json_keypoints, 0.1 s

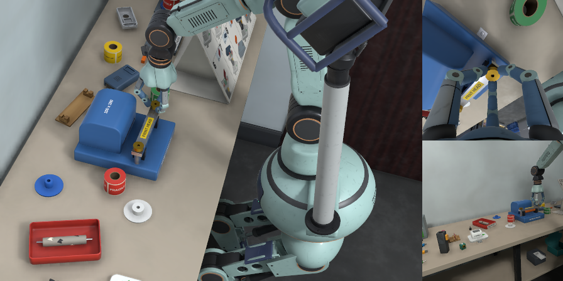R 367 -6 108, 0 1 -100, -99 -10 0, 22, tips 0 -19 146, 16 9 145, -17 9 146. Camera 183 1252 1354, 1 -68 -73, -98 -16 13
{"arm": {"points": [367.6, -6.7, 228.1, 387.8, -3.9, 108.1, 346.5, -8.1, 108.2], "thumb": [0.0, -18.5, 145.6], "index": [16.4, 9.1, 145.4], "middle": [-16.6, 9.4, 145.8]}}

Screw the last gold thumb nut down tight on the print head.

{"arm": {"points": [367.8, -7.3, 228.5, 388.0, -4.6, 108.4, 346.6, -9.1, 108.5], "thumb": [0.0, -19.6, 145.7], "index": [17.5, 10.1, 145.4], "middle": [-17.8, 10.4, 145.9]}}
